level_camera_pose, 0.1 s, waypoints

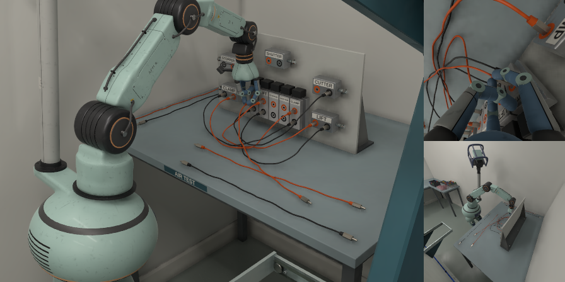R 96 676 1742, 4 100 3, 77 -5 63, 14, tips 0 27 100, 8 -1 142, -9 0 142. Base. Camera 778, -2 43 90, 100 4 0
R524669685504600503577495563014t500500500i500500500m500500500 B500500500

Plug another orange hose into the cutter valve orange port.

R524668686513599510576484563001i487502494m512499493
